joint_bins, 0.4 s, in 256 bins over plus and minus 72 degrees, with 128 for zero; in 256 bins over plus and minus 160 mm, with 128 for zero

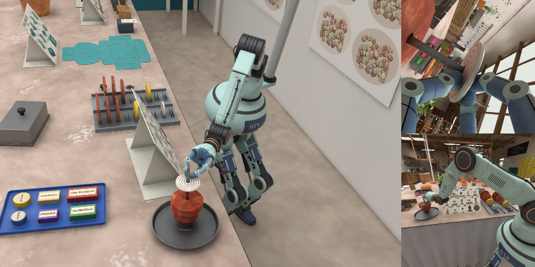R joints 54 47 92 7 -50 1, 407 -667 214, 49 -87 -8, 8 -4 100, 3, tips 0 -15 146, 6 3 144, -7 3 146. Torso joints 237. Base. Camera 1196 -1258 1060, -65 51 -56, 58 81 6

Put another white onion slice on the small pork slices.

128 132 126 128 130 129 0 128 128 128 128 128 128 128 128 128 128 128 128 128
